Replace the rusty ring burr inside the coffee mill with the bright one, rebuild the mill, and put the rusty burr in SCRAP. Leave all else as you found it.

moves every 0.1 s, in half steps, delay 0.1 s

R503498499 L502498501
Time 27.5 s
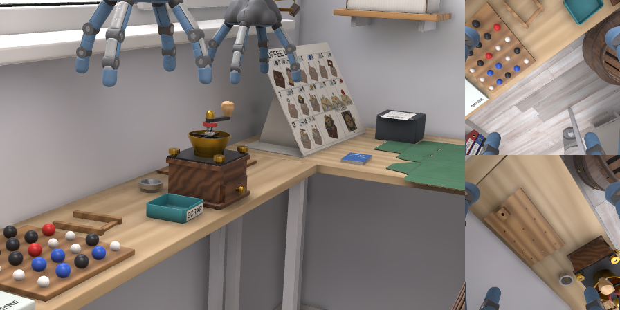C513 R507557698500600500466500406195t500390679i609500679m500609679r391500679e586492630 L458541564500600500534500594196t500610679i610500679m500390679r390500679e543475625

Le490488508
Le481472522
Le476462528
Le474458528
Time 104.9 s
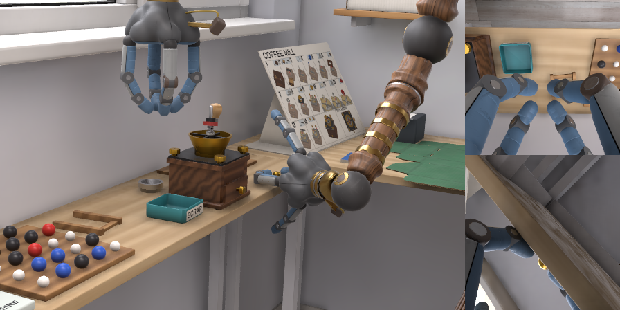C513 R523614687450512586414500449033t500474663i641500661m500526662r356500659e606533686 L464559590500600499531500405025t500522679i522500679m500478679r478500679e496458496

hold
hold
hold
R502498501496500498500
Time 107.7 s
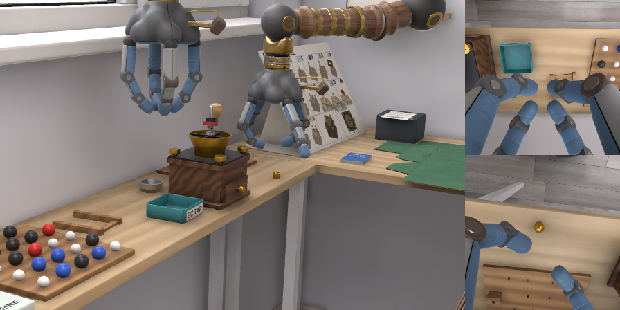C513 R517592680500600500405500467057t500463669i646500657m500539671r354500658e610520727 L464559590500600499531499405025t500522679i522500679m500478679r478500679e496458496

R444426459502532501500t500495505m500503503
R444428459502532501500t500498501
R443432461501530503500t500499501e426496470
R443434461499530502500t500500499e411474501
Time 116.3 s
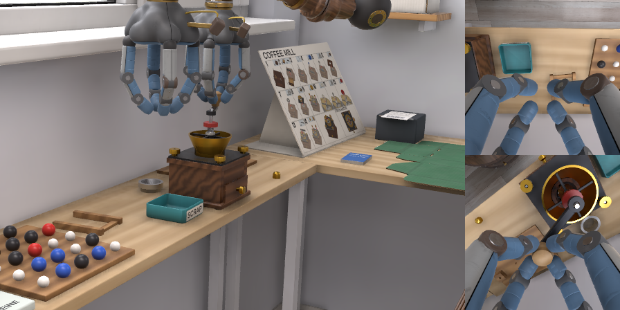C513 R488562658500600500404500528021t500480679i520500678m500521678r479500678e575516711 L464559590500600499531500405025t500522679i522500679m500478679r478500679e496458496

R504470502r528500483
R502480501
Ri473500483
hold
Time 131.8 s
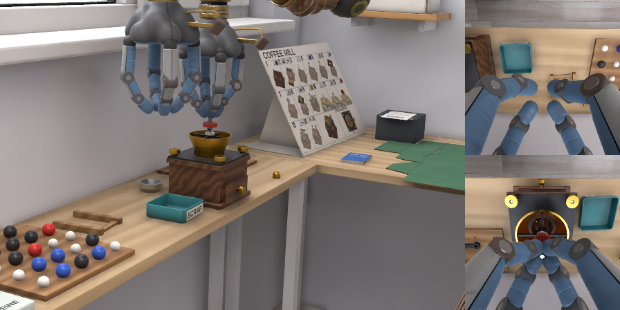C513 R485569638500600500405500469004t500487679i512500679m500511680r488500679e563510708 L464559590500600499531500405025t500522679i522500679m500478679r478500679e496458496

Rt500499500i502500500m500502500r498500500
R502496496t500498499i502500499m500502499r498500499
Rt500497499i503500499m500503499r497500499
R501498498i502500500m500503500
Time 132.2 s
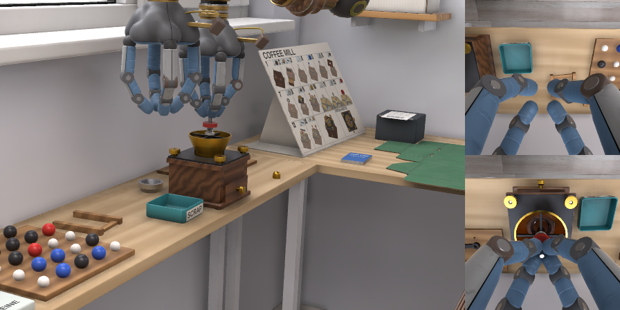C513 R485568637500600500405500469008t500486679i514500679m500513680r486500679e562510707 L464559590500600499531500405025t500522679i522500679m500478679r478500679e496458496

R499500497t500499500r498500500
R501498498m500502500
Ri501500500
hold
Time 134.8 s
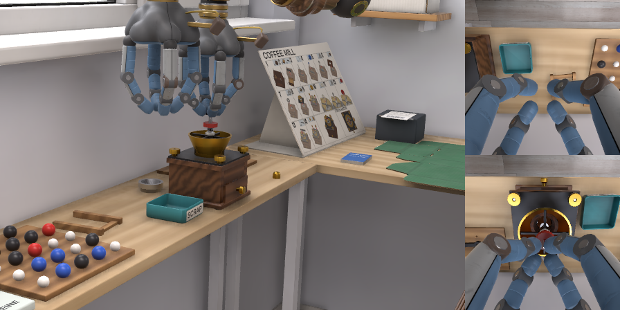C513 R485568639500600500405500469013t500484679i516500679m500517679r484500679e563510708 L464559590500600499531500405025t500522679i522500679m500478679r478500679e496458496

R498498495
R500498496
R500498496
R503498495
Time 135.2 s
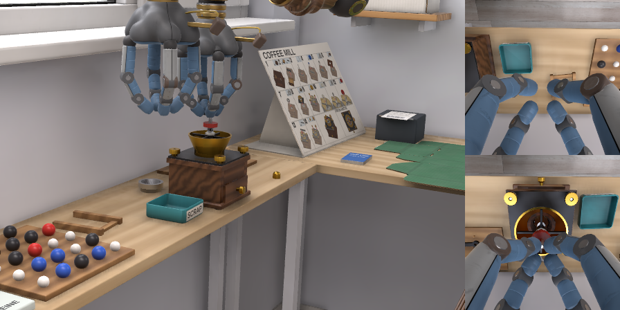C513 R484568638500600500405500469013t500484679i516500679m500517679r484500679e562510707 L464559590500600499531500405025t500522679i522500679m500478679r478500679e496458496

R504498495
R507498494
R509498495
hold
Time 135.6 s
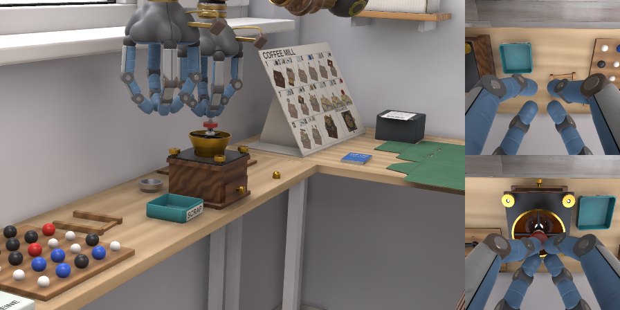C513 R485568637500600500405500469013t500484679i516500679m500517679r484500679e562510707 L464559590500600499531500405025t500522679i522500679m500478679r478500679e496458496

hold
hold
R505496504t500494500i505500500m500505500r494500500e493492506
R506492507t500489500i511500500m500511500r489500500
R505490509t500488500i513500500m500512500r487500500
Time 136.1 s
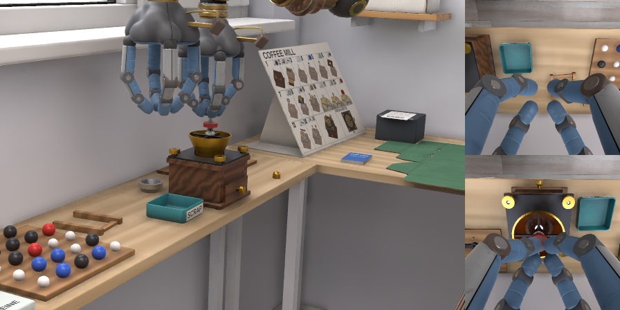C513 R485568637500600500405500469017t500481679i518500678m500518679r482500679e562510708 L464559590500600499531500405025t500522679i522500679m500478679r478500679e496458496

R506492507
Rt500496500
hold
hold
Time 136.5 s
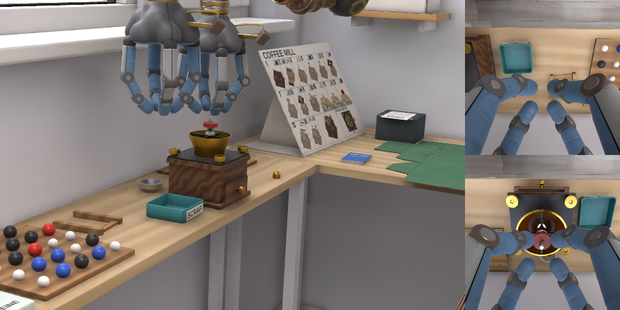C513 R486567638500600500405500469038t500471679i529500679m500529679r471500679e562510708 L464559590500600499531500405025t500522679i522500679m500478679r478500679e496458496

hold
R501516503
R504532502
R504538502
R504534502
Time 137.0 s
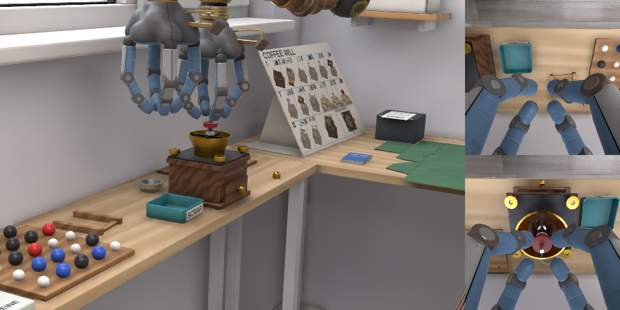C513 R486572638500600500405500469038t500471679i529500679m500529679r471500679e564511707 L464559590500600499531500405025t500522679i522500679m500478679r478500679e496458496

R504520500
R503504499
hold
hold
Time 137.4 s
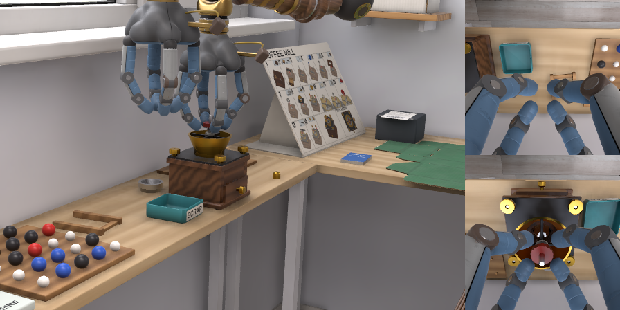C513 R486575638500600500405500469038t500471679i529500679m500529679r471500679e565512707 L464559590500600499531500405025t500522679i522500679m500478679r478500679e496458496

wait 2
Rt500505500i496500500m500494500r506500500
hold
Rt500505500i495500500
Rt500505500i495500500m500494499r506500499
Rt500505500i495500500m500494499r506500499
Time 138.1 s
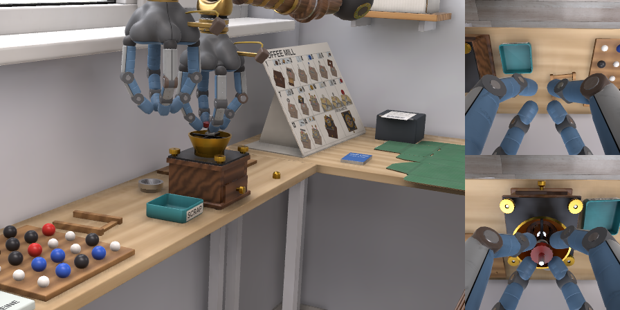C513 R486575638500600500405500469028t500476679i525500679m500523679r476500679e565512707 L464559590500600499531500405025t500522679i522500679m500478679r478500679e496458496

Rt500502500i495500500m500494500r503500500
Ri498500499m500498499r502500499
Rt500505497i493500496m500492496r508500496
Rt500509495i488500493m500488492r513500493
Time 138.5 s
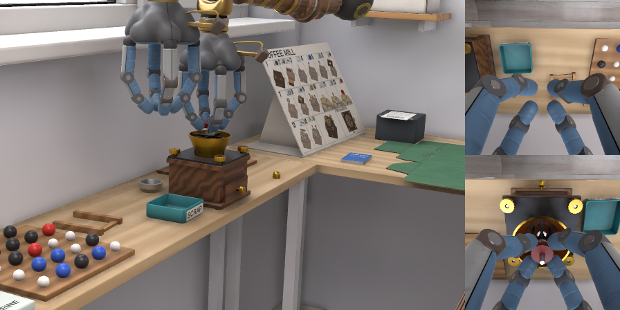C513 R486575638500600500405500469024t500478679i523500679m500521679r478500679e565512707 L464559590500600499531500405025t500522679i522500679m500478679r478500679e496458496

Ri490500495m500489494r512500494
hold
hold
R504484502
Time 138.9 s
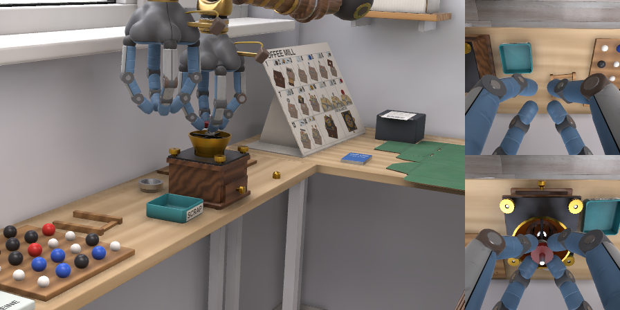C513 R486575638500600500405500469023t500478679i522500678m500521679r478500679e565512707 L464559590500600499531500405025t500522679i522500679m500478679r478500679e496458496

R504470502
R501466503
R502468505
R503468526e495488520
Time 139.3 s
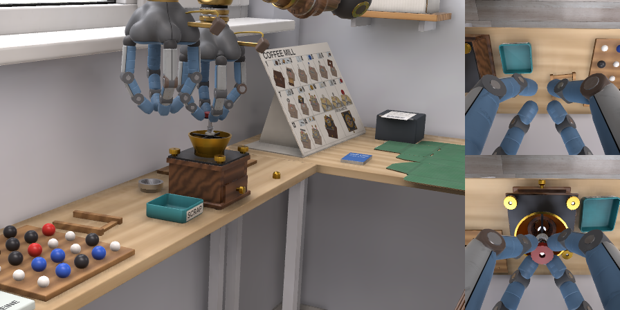C513 R486568639499600500405499469023t500478679i522500678m500521679r478500679e564511708 L464559590500600499531500405025t500522679i522500679m500478679r478500679e496458496

R503474550
R504498572
R504524586
R505538590
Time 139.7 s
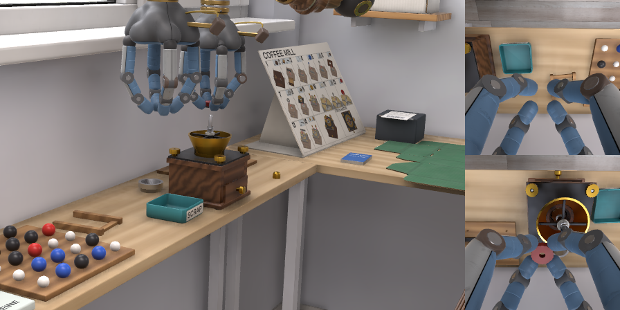C513 R486568653499600499405499469023t500478679i522500678m500521679r478500679e569511716 L464559590500600499531500405025t500522679i522500679m500478679r478500679e496458496

R504544586i490500495m499488494r513499494e533502533
R504548581t500509495i488500494m499487493r514499492e528500530
R502550582t500508496i490500495m499488494r512499494e528502524
R502554580m499489494e527502519
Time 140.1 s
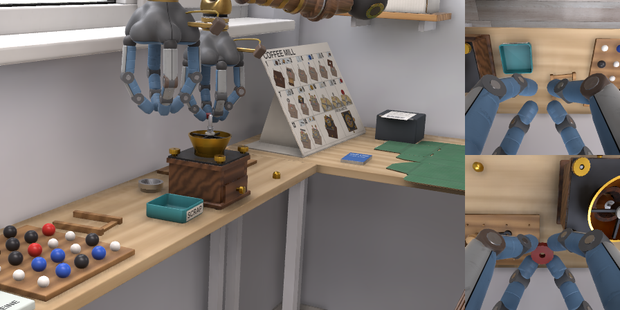C513 R486579672500600499405500469023t500478679i522500678m500521679r479500679e578512722 L464559590500600499531500405025t500522679i522500679m500478679r478500679e496458496

R504558577t500509496i489500495m499488494r513500494
R504560572500500500500t500510495i487499493m500486492r514500492
R505558566r515500492
R505552546
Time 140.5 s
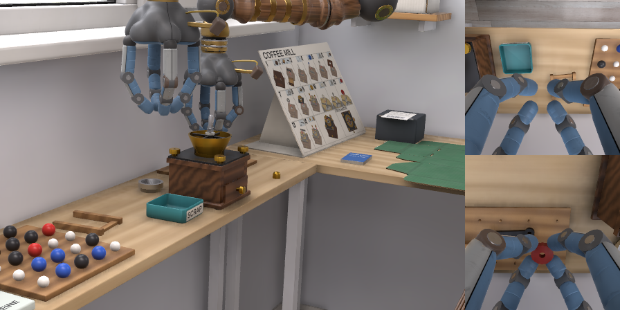C513 R486595689500600499405500469022t500478679i522500678m500520678r479500679e584513725 L464559590500600499531500405025t500522679i522500679m500478679r478500679e496458496

R504542524i487500493m499486493
R502522510
hold
Rt500509496i489500495m499488495r513499494
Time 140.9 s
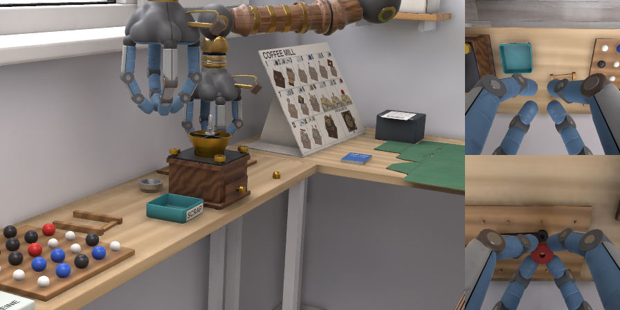C513 R486599691500600499405500469022t500478679i522500678m500520678r479500679e584514725 L464559590500600499531500405025t500522679i522500679m500478679r478500679e496458496

Rt500507496i491500496m499491495r510499495
hold
Rm500490495
R503510499r511500494
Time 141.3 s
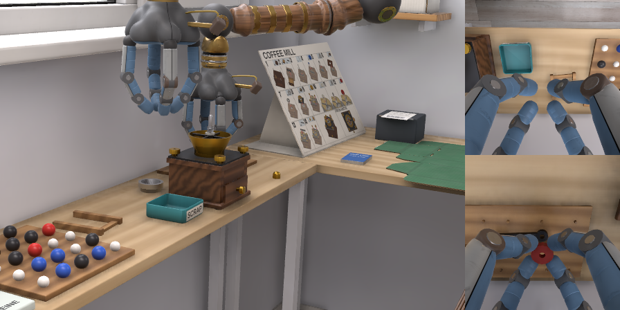C513 R486599691500600499405500469023t500478678i522500678m500521678r478500679e584514725 L464559590500600499531500405025t500522679i522500679m500478679r478500679e496458496

R504528500
R504536500502500501500e490500493
R503530499
R502524501t500508496i489499495m499488494r512499494
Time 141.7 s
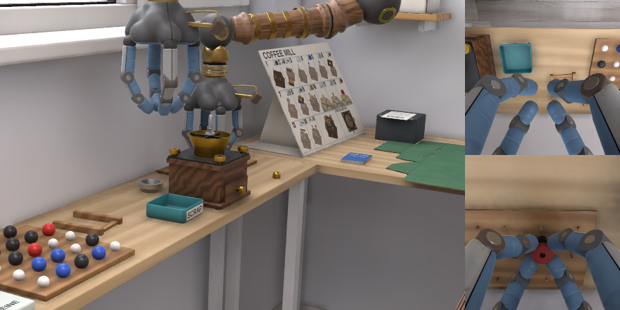C513 R486607691500600500405500469023t500478678i522500678m500521679r478500679e584514723 L464559590500600499531500405025t500522679i522500679m500478679r478500679e496458496

R504524502t500507497i491499496m499490495r511499495
R504518502
hold
hold
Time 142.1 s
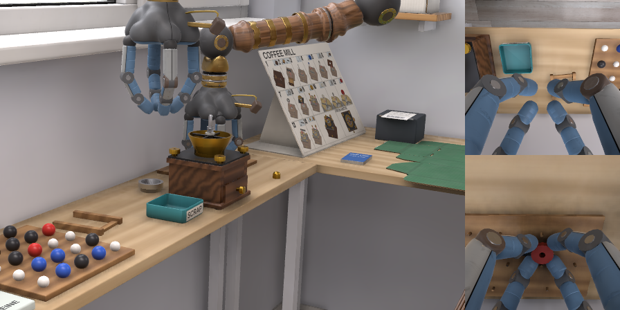C513 R486610691500600500405500469023t500478679i522500679m500521679r478500679e584515722 L464559590500600499531500405025t500522679i522500679m500478679r478500679e496458496

Rt500506497i492500496m500492496r509500496
Rt500502499i497500499m500497499r503500499
Rt500499500i501500500m500501500r499500500
Rt500499500m500501500r499500500
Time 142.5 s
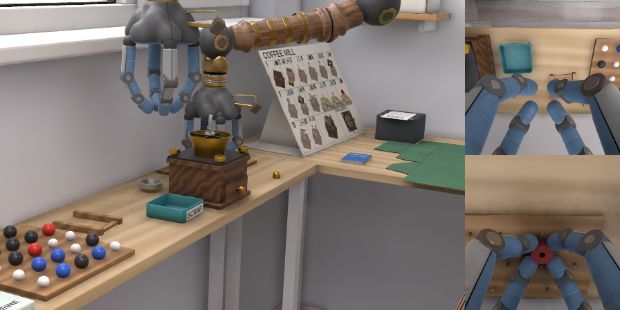C513 R486610691500600500405500469025t500477679i523500679m500522679r477500679e584515722 L464559590500600499531500405025t500522679i522500679m500478679r478500679e496458496

Rt500498500i502500500m500502500r498500500
Rt500498500i503500500m500502500r498500500
Rt500494500i506500500m500507500r494500500
Rt500494500i505500500r493500500
Rt500494500i503500500m500505500r495500500
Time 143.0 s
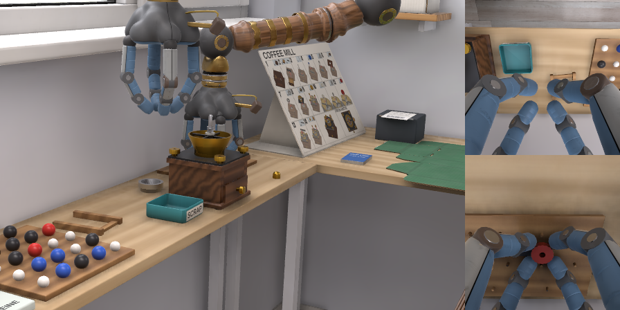C513 R486610691500600500405500469033t500473679i527500679m500526679r474500679e584515722 L464559590500600499531500405025t500522679i522500679m500478679r478500679e496458496

Rt500496500r498500500
Rt500497500
Rt500501500
Ri498500499m500499499r502500499
Rt500505498i493500497m500493497r508500497
Rt500508496i488500494m500488494r513500494
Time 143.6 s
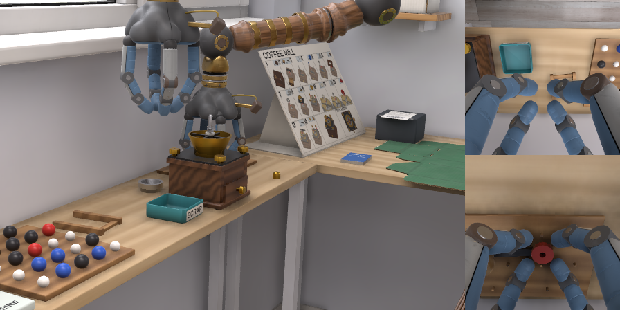C513 R486610691500600500405500469037t500470678i527500678m500527678r473500678e584515722 L464559590500600499531500405025t500522679i522500679m500478679r478500679e496458496

R502494501t500500501i502500501m500502501r498500501
R502472501t500498502
R503448499t500497503r494501503
R501434487t500504500m500503501
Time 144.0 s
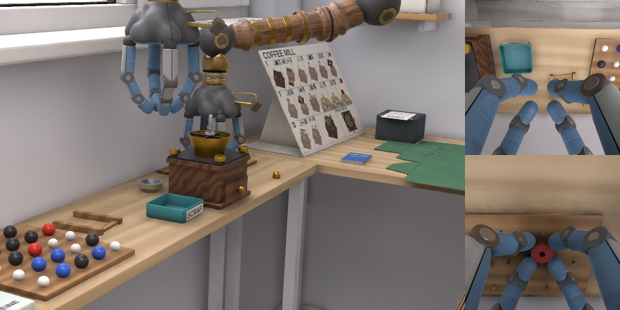C513 R486604691499600500405500469037t500471679i528500678m500528678r472500679e585515723 L464559590500600499531500405025t500522679i522500679m500478679r478500679e496458496

R503428470t500505500e484488510
R502426453t500503500i500501500r501500500e476488504
R502428439t500502499i494500498m500494498r506500498e470490493
R500434429t500502500i498500500m500498500r503500500e466492487
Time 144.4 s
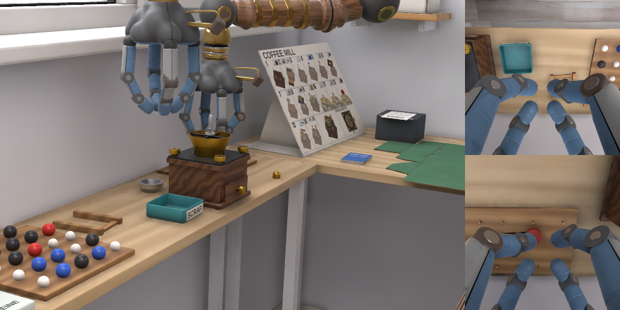C513 R486588681499600500405499469033t500476679i528500679m500528678r472500679e582513724 L464559590500600499531499405025t500522679i522500679m500478679r478500679e496458496

R501438428i496500500m500496500r505500500e462492482
R500442423i497500501m500497501e459492479
R501442421e456490475
R502446419t500504498i495500498m500496498r505500497e455490473
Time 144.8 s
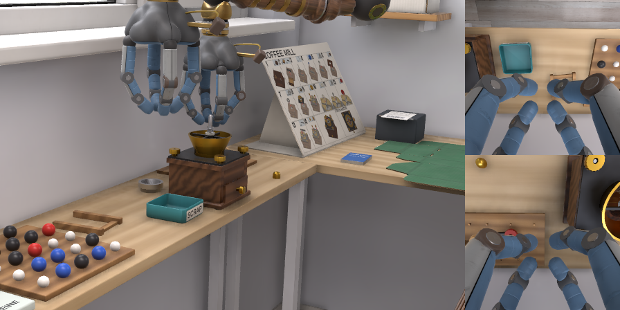C513 R486574664500600500405500469027t500478679i524500679m500524679r477500679e574512720 L464559590500600499531499405025t500522679i522500679m500478679r478500679e496458496

R501450421t500501500i498500500m500498500r501500500e453488469
R501454417t500499500e452488465
R500460419t500498501i501500501e453486463
R501476432
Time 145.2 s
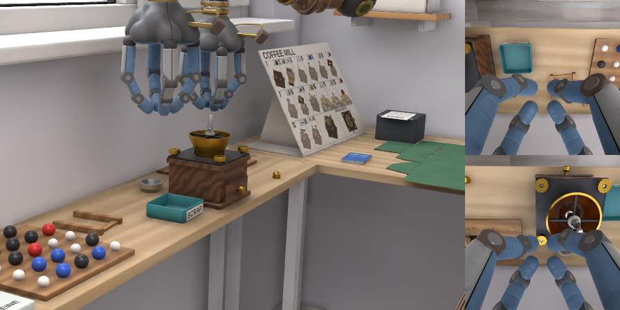C513 R486565647500600500405500469024t500478679i522500679m500522679r478500679e564509712 L464559590500600499531499405025t500522679i522500679m500478679r478500679e496458496

R502492448
R504500473
R503500493
hold
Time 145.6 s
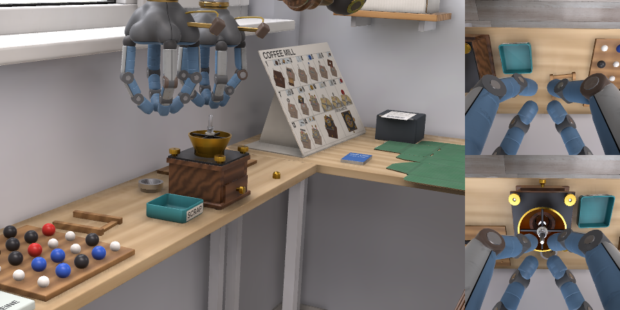C513 R486563638500600501405500469025t500478679i522500679m500522679r478500679e561509708 L464559590500600499531500405025t500522679i522500679m500478679r478500679e496458496

hold
R503520503
R503540503
R504542502
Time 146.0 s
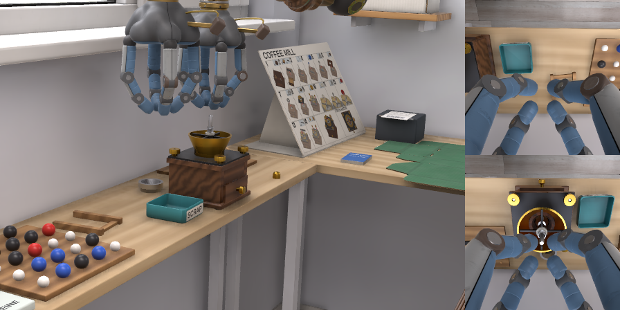C513 R486568638500600500405500469025t500478679i522500679m500522679r478500679e563510707 L464559590500600499531500405025t500522679i522500679m500478679r478500679e496458496

R504536502
R504534502
R503532503e499502497
R502518501
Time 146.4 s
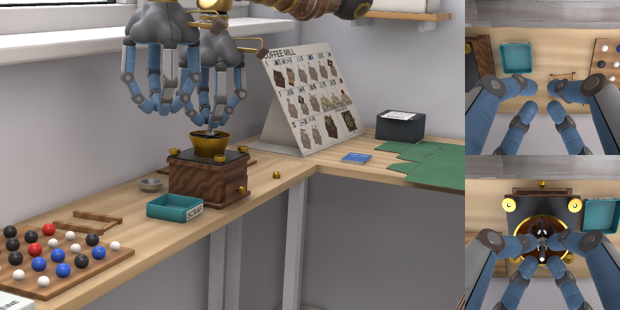C513 R486576638500600500405500469025t500478679i522500679m500522679r478500679e565512707 L464559590500600499531500405025t500522679i522500679m500478679r478500679e496458496

R502504501
hold
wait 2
Rt500503500i497500500m500497500r503500500
Rt500505500i495500500m500495500r505500500
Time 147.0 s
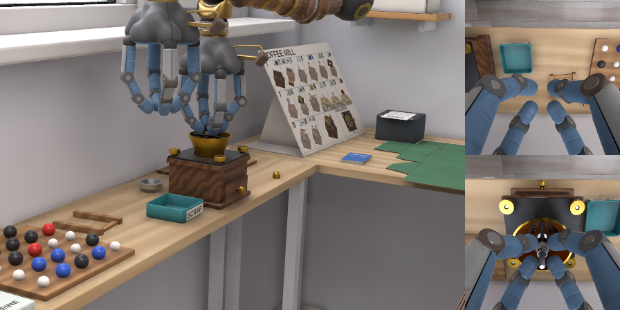C513 R486577638500600500405500469022t500479679i521500679m500521679r479500679e565512707 L464559590500600499531500405025t500522679i522500679m500478679r478500679e496458496

Rt500505500i495500500r505500500
Rt500505500i495500500m500495500r506500500
Rt500505500i495500500m500495500r506500500
Rt500505500i495500500m500495500r506500500
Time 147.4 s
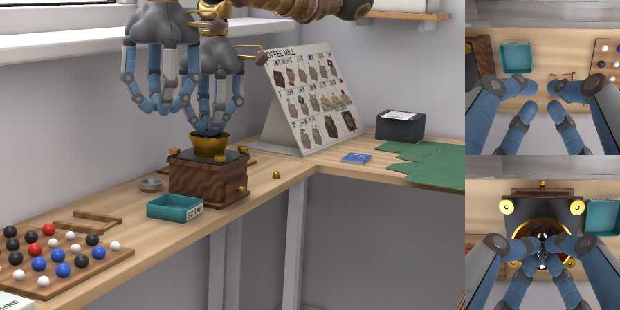C513 R486577638500600500405500469012t500485679i516500680m500516680r484500680e565512707 L464559590500600499531500405025t500522679i522500679m500478679r478500679e496458496

Rt500501499i498500499m500498499r502500499
Rt500504497i493500496m500493496r507500496
Rt500508495i488500492m500488492r512499492
Rt500511494i485500491m499485491r516499491
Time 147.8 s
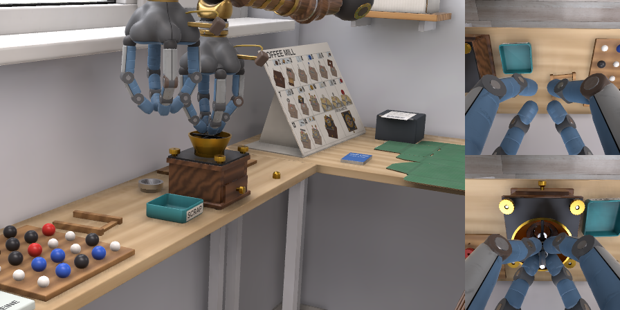C513 R486577638500600500405500469009t500486679i515499679m501514678r486500679e565512707 L464559590500600499531500405025t500522679i522500679m500478679r478500679e496458496

Rr515499491
Ri486501492
hold
Rr514499492
hold
R504496502
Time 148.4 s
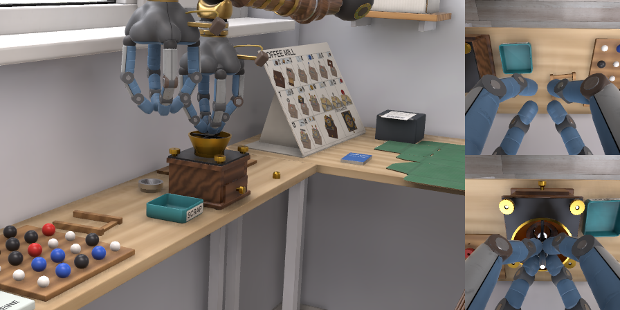C513 R486577638500600500405500469009t500486678i515499678m501514678r486500679e565512707 L464559590500600499531500405025t500522679i522500679m500478679r478500679e496458496

R504486502
R502474501
R502468501
R504466502
